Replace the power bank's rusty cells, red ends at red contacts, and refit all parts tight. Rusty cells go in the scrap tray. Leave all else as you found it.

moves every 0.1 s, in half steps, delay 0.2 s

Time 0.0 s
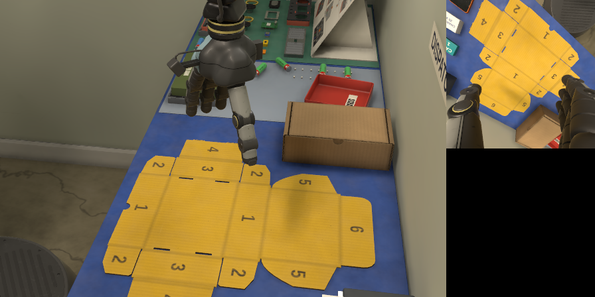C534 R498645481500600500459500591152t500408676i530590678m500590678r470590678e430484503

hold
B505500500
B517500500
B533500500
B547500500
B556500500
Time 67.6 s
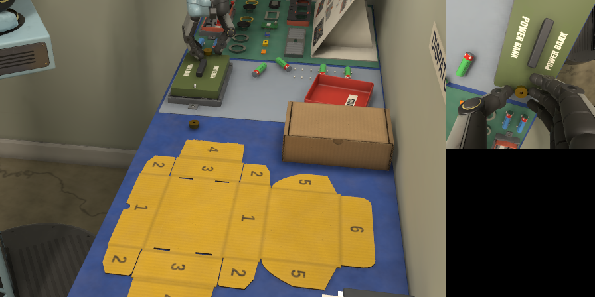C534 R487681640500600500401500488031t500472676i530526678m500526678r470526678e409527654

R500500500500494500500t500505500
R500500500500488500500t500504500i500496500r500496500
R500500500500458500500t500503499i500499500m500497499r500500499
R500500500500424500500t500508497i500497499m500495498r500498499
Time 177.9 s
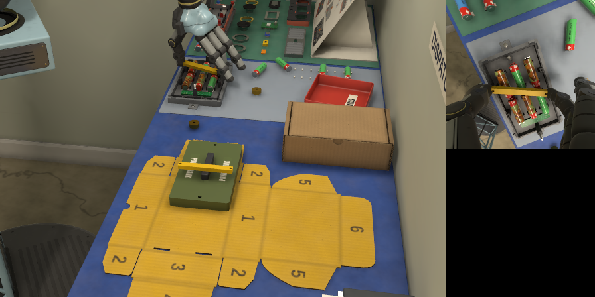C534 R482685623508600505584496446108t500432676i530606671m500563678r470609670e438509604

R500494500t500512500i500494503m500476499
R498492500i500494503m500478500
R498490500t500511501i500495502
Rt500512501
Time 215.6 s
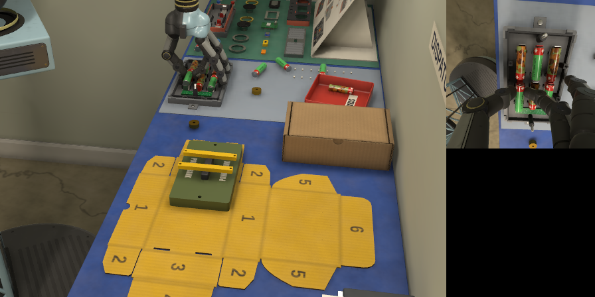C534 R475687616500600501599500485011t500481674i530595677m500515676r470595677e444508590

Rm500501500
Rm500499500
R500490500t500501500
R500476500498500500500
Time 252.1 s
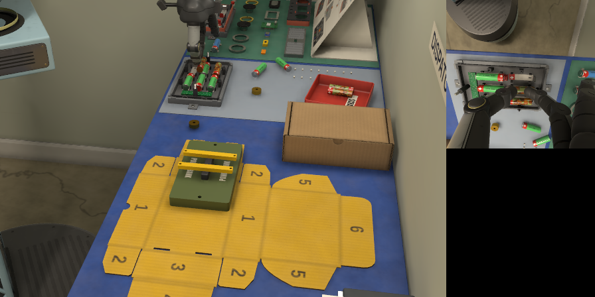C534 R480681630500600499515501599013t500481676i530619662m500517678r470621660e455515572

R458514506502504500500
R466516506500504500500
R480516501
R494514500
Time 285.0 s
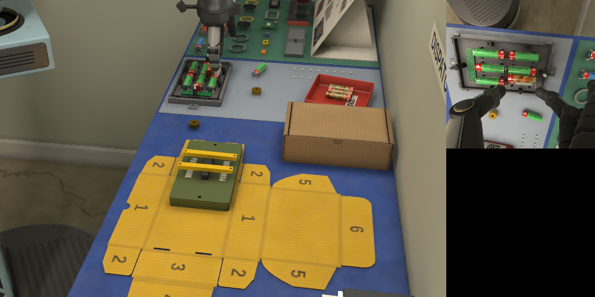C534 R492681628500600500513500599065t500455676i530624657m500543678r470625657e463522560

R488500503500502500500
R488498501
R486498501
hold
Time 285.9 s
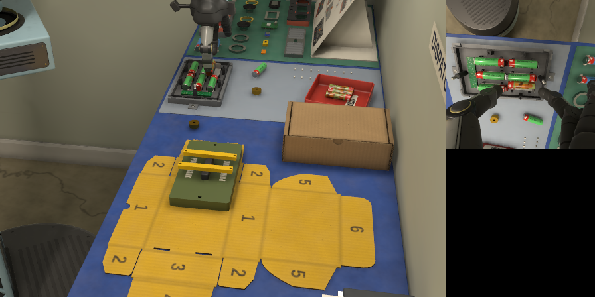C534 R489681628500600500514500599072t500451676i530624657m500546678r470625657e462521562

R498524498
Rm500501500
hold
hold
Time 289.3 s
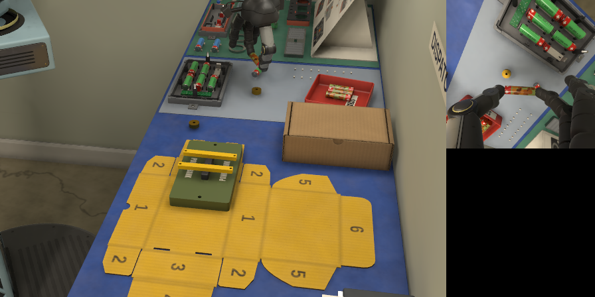C534 R525675612496600505455494589059t500457676i530595676m500539678r470594676e472542531

R630500448504440502500e537596476
R630500446504440502500e538594494
R620502453502444500500e537584512
R604502459500452500500
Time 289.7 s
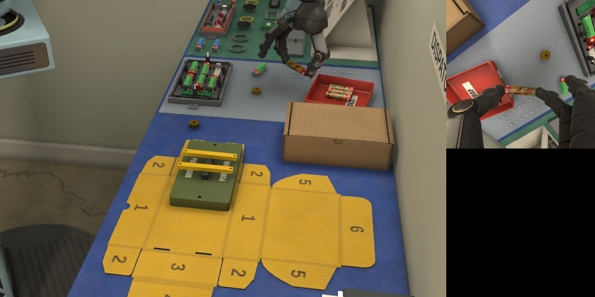C534 R551675601492599506423489563059t500457676i530595676m500539678r470594676e480562526

R579508470500464500500
R547516484500478500500
R522520495498490498500
hold
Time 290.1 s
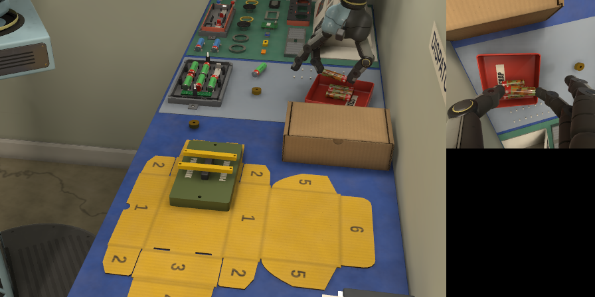C534 R570676593488599505408486537059t500456676i530595676m500539678r470594676e485575530

hold
R500498500500500498500
hold
hold
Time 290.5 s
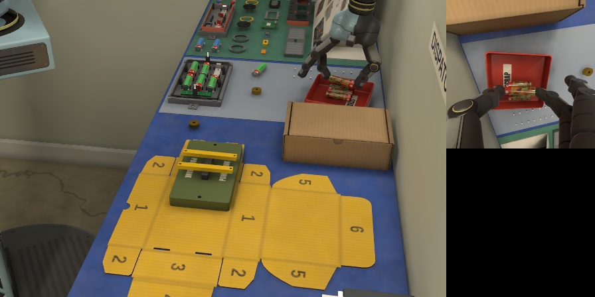C534 R572678593488599504407488535059t500457676i530595676m500539678r470594676e486575531

hold
hold
R500498502
R498498502
hold
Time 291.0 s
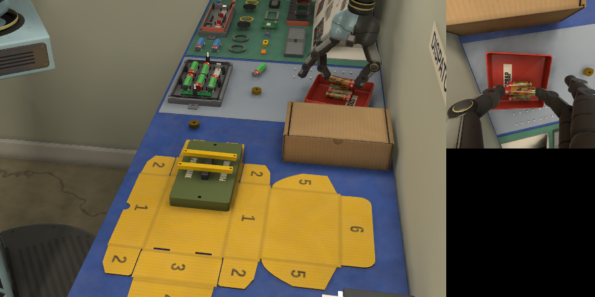C534 R572678592489599504407488535059t500457676i530595676m500539678r470594676e486575531

hold
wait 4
R491512486
R483524475
R481542471
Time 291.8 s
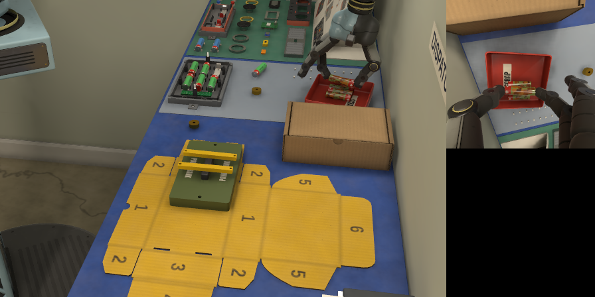C534 R572678593489599504407488535059t500457676i530595676m500539678r470594676e485575531

R489550482e499522482
R496548494e504528492
R498536498e504522498
R498518500e502510500
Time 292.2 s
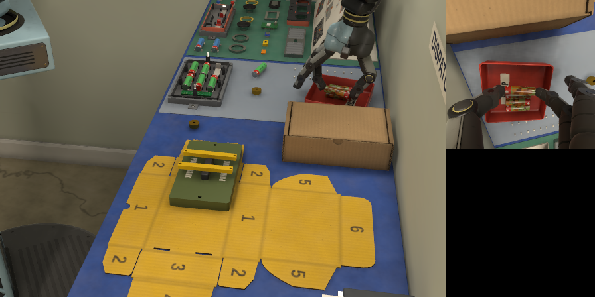C534 R569687588489599504407488535059t500457676i530595676m500539678r470594676e485578527

Re500502500
hold
hold
hold
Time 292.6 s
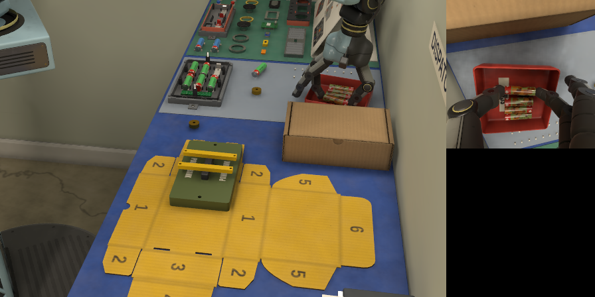C534 R568690588489599504407488535059t500457676i530595676m500539678r470594676e485579527

Rt500507499m500491498
Rt500499500m500499500
R500500500m500501500
Rt500499500
Rt500499500
Rt500499500i500502499m500501500r500502499
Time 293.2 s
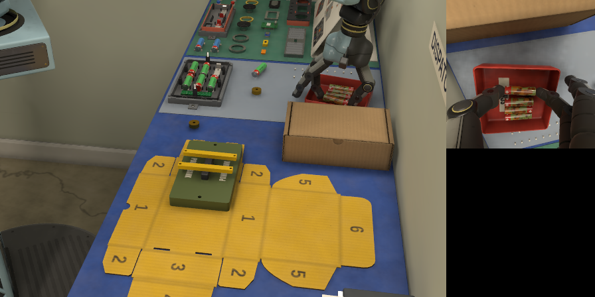C534 R568690588489599504407488535062t500455676i530595676m500541678r470594676e485579527

Rt500495500i500504498m500504500r500504498
Rt500495500m500505500
Rt500496500m500503500
Rt500497500
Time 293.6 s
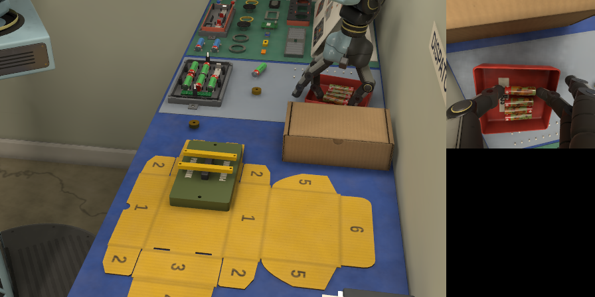C534 R568690588489599504407488535066t500453676i530597675m500543678r470596675e485580527

Rt500499500
hold
R500488500
R500470500
R500452500t500501500i500509495r500509496
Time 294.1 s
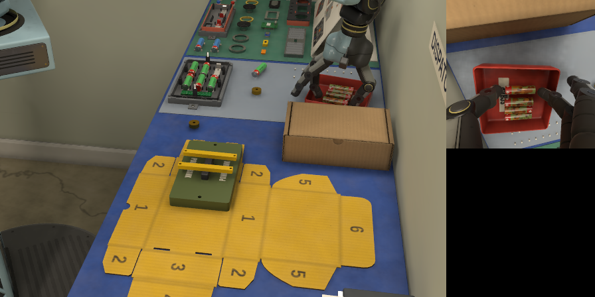C534 R568690588489599504407488535071t500451676i530599674m500545678r470598674e485579527

R500444500i500515491r500517491
R500454500i500516490r500516490
R498474500t500501500i500514490r500515490
Ri500511492r500512491e500504496
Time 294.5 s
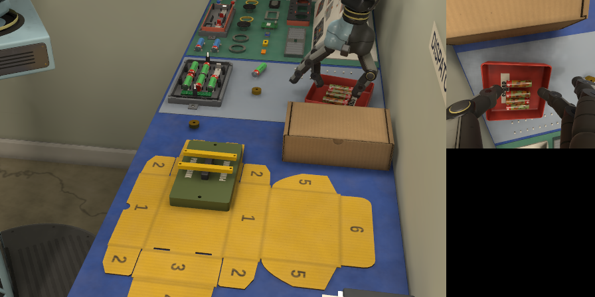C534 R569680588489599504407488535071t500451676i530611667m500545678r470611667e484573527

Ri500508494
Ri500506495r500505496
R498500502500504500500t500502500m500498500
R489500515500524498500t500505500m500495500
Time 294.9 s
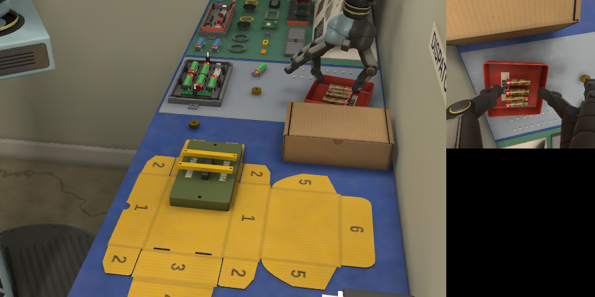C534 R568679588489599504407488535070t500451676i530622659m500545678r470623658e484574526

R477500527500548498500t500508500m500491500
R466498538498568498500t500511500m500489500e485432523
R462500542498578498500t500512500m500488500e480400553
R458500546498582498500t500512500m500488500e476382583
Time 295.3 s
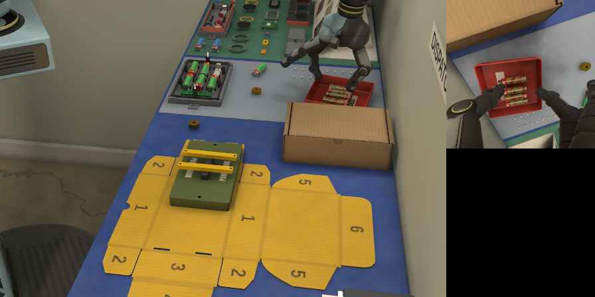C534 R565679592491599507421489560056t500458676i530624657m500538678r470625657e482567527

R458500546498586498500t500512500m500488500e473384603
R458498544498586498500t500511500m500495500e471400603
R460496546498586498500t500505500m500495500e472422589
R458498546498586500500t500505500
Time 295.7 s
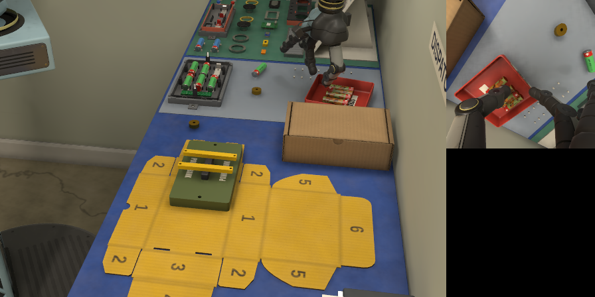C534 R557679602497600508467492594030t500471676i530624657m500525678r470625657e477545546

R458500546498586500500t500502499i500499501m500494498
R458500548498586500500t500501500i500501500m500499500
R456500550498588502500t500502499i500500501m500496499
R456500550498588502500t500500501i500501500m500502501
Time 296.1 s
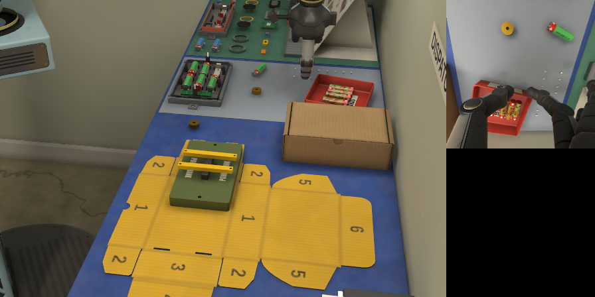C534 R548680611502600506527493596022t500475675i530624657m500520677r470625657e472534562

R456502550498590502500t500502499i500498501m500497499
R456500550496590502500t500500501i500499500m500502501
R456500550498592504500i500501499
R456500552498592504500
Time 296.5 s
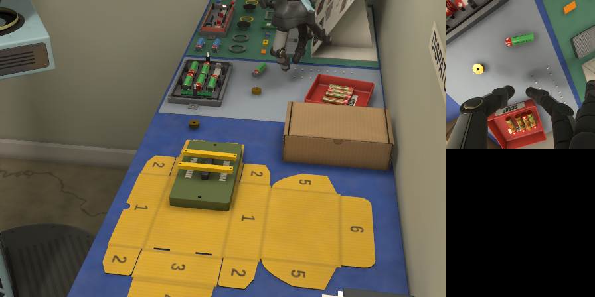C534 R540680620504600503578495562021t500476675i530623658m500520677r470625657e466528580

R456500550500594504500
R454500552500594504500
R456502550500592504500
R460502546500586504500
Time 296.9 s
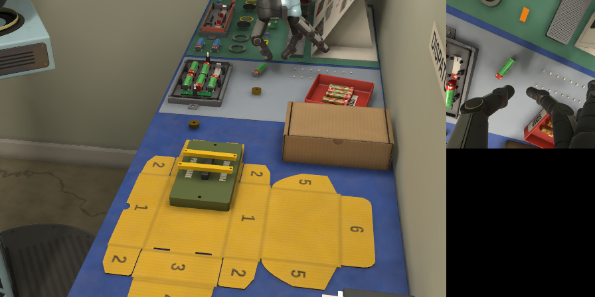C534 R531680630502600501600498501023t500475676i530625656m500522678r470625657e459525597

R470508535500564502500
R481516521500540502500
R490516508500518502500
R498508502
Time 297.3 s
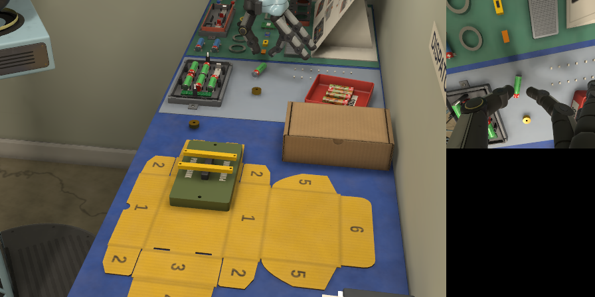C534 R525681638500600500590500456023t500475676i530625657m500522678r470625657e454525608

R498500500500500500500
R500500500
hold
hold
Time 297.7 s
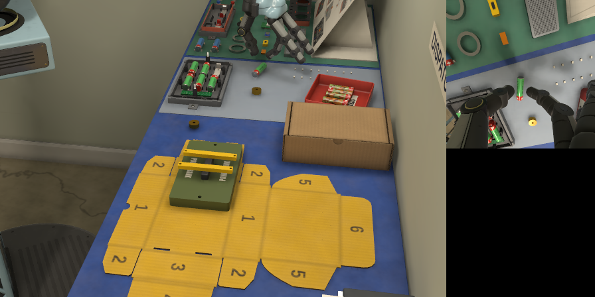C534 R524682638500600500589500454023t500475676i530625657m500522678r470625657e454525609

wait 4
R498514502
R498530502500498500500
R498540502
R500538502
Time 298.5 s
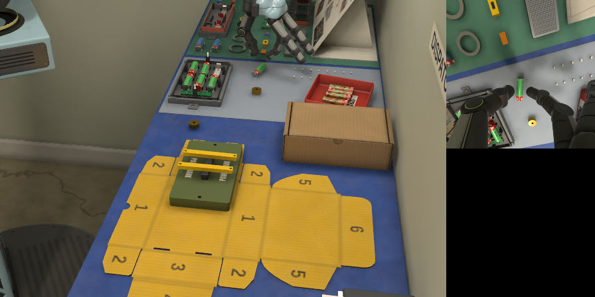C534 R524684638500600500589500454023t500475676i530625657m500522678r470625657e456527609

R500530500
R498522500
R500510500
R500502500
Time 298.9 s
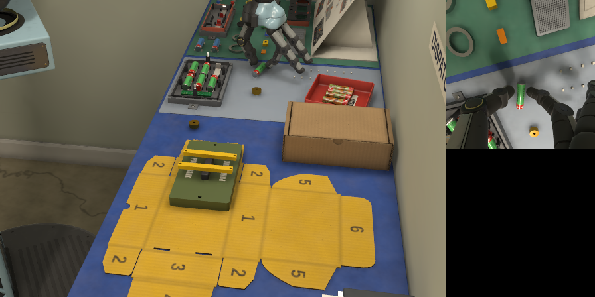C534 R524691638500600500589500455023t500475676i530625657m500522678r470625657e458531611

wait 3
R500502500
hold
hold
Rt500503500m500498500
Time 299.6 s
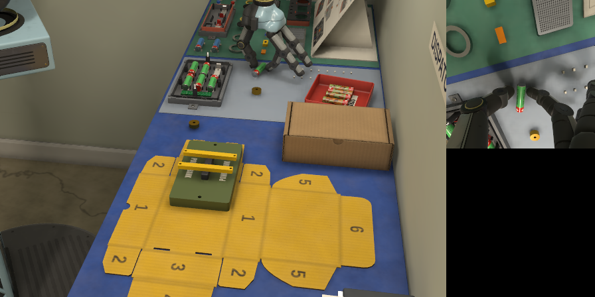C534 R524692639500600500589500455023t500475676i530625657m500522678r470625657e458531611

Rt500506500m500495500
hold
Rt500506500m500494500
Rt500503499i500499501m500496499
Rt500510496i500495504m500486494r500498502
Rt500516493i500493506m500477489r500494505
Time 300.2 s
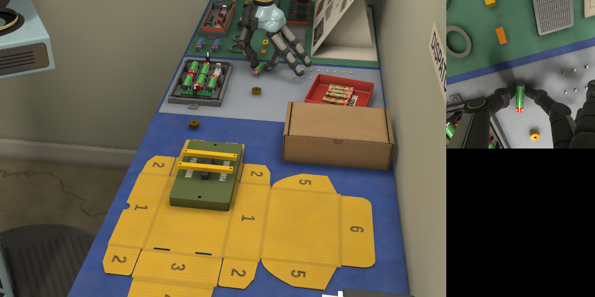C534 R524692639500600500589500455015t500479677i530625657m500517679r470625657e459531611

R500500498t500519491i500493506m500473486r500491508
R500488498i500492506r500491507
R500474500t500519492i500492506m500473487r500492506
R500452500i500492506r500492506e483470485
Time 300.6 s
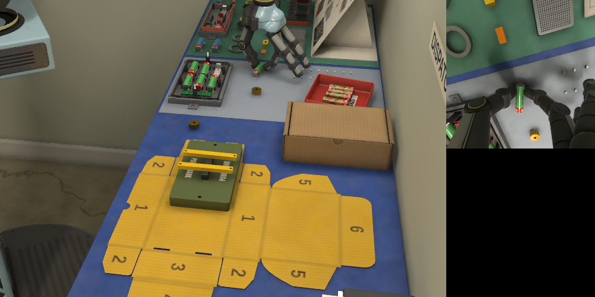C534 R524692638500600500589500455011t500481675i530618662m500515677r470618663e458531610

R498438500i500492505r500492505
R488434497500496500500i500492505r500492505
R474442493500492500500i500492505r500496503
R445464488500484500500i500492505r500495503
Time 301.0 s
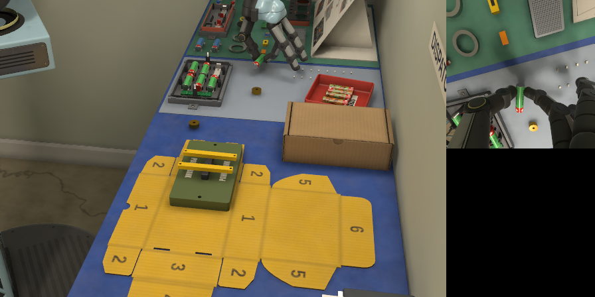C534 R524682638500600500589500455010t500481675i530608669m500515677r470608670e454524607

R421482484500478500500
R399496480500470502500r500501499
R391498477498468502500
R403506478498472502500
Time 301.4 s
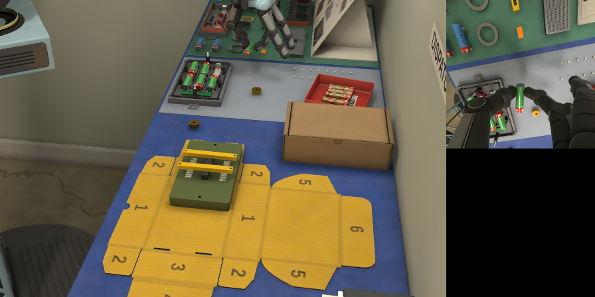C534 R512676636501600501594499466010t500482675i530600674m500515677r470599676e446514604

R423514485500478500500
R454526492500486502500
R478530495
R494522498
